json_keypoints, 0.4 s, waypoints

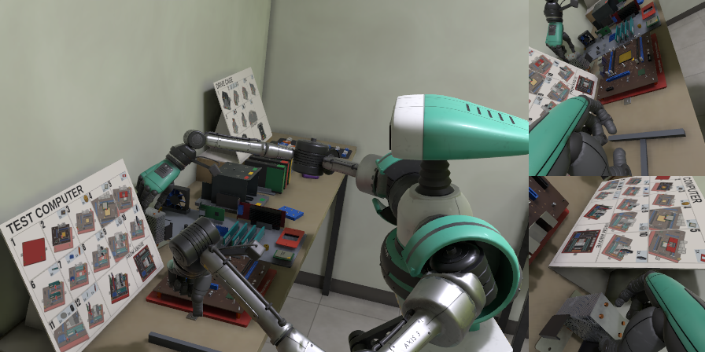R 717 -266 941, 32 -18 -93, 48 88 0, 30, tips 15 16 124, 15 78 126, 6 44 74, -10 40 65, -21 39 59. L 527 194 966, -1 0 -100, -17 98 0, 10, tips 17 -29 106, 17 -65 107, 6 -43 74, -10 -40 66, -21 -39 60. Base. Camera 434 1057 1565, -1 -94 -35, -99 -3 10
{"right": {"points": [678.9, -244.5, 1052.9, 705.3, -287.6, 941.3, 729.0, -243.7, 941.1], "thumb": [14.7, 15.8, 124.4], "index": [14.6, 77.6, 125.5], "middle": [6.3, 43.9, 74.0], "ring": [-10.0, 40.3, 64.6], "little": [-21.1, 38.6, 59.2]}, "left": {"points": [528.1, 193.8, 1085.5, 524.5, 208.7, 965.5, 529.8, 178.7, 965.5], "thumb": [17.4, -29.0, 106.3], "index": [17.5, -65.3, 107.4], "middle": [6.2, -43.4, 74.3], "ring": [-9.8, -40.2, 66.2], "little": [-21.4, -38.8, 60.0]}, "base": [0.0, 0.0, 0.000]}

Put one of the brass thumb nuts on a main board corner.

{"right": {"points": [678.7, -244.0, 1063.7, 705.2, -287.0, 952.0, 728.7, -243.4, 951.8], "thumb": [14.8, 15.3, 124.4], "index": [14.6, 77.5, 125.5], "middle": [6.3, 43.9, 74.2], "ring": [-10.0, 40.3, 66.0], "little": [-20.6, 38.7, 59.2]}, "left": {"points": [528.3, 193.7, 1085.2, 524.7, 208.6, 965.2, 530.0, 178.7, 965.2], "thumb": [17.4, -28.9, 106.4], "index": [17.4, -64.6, 107.8], "middle": [6.1, -43.3, 74.8], "ring": [-9.9, -40.3, 66.2], "little": [-20.9, -38.6, 59.4]}, "base": [0.3, -0.5, 0.000]}
